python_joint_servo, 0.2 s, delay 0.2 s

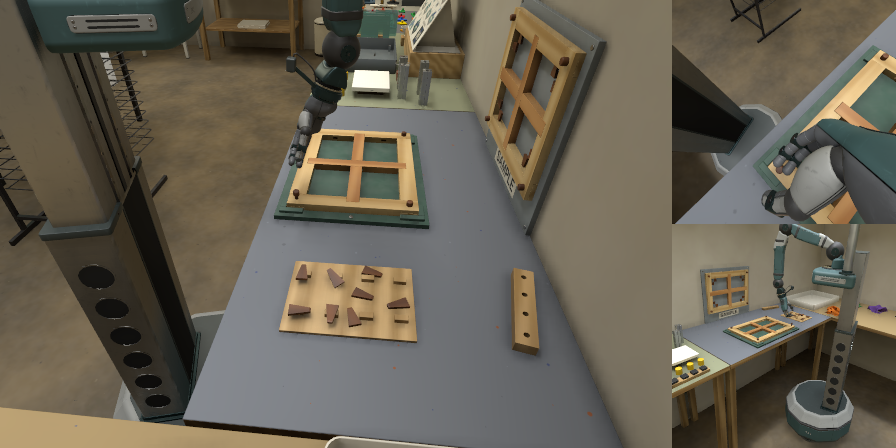R joints -13 64 117 21 -67, 307 30 935, -37 -65 -66, -9 73 -67, 30, tips 15 25 124, 24 69 125, 6 70 125. Torso joints 900. Base. Camera 255 -753 1366, 14 78 -62, 99 -17 1
arm.servo_j([-0.221, 1.112, 2.035, 0.361, -1.175])
arm.gripper.move(0.030)
arm.move_thumb(0.015, 0.025, 0.124)
arm.move_index(0.024, 0.069, 0.125)
arm.move_middle(0.006, 0.070, 0.125)
torso.move(0.900)
base.move(0.000, 0.000, 0.000)

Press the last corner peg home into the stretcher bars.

arm.servo_j([-0.172, 1.062, 2.206, -0.039, -0.857])
arm.gripper.move(0.015)
arm.move_thumb(0.015, 0.025, 0.125)
arm.move_index(0.024, 0.068, 0.125)
arm.move_middle(0.006, 0.068, 0.125)
